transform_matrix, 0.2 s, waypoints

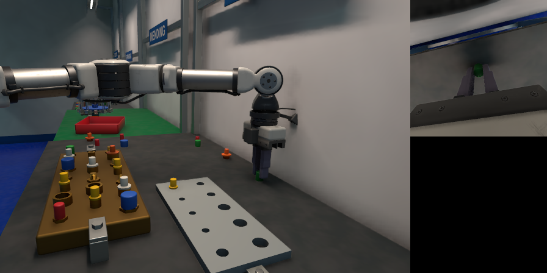R 902 -49 23, 0 -1 -100, -4 -100 1, 19. Base. Camera 492 -553 256, 44 87 -23, 90 -44 3
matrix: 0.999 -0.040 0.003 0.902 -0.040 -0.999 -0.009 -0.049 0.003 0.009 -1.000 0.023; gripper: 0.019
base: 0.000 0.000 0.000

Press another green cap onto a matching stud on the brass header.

matrix: 0.999 -0.040 0.007 0.901 -0.040 -0.999 -0.006 -0.049 0.007 0.006 -1.000 0.037; gripper: 0.000
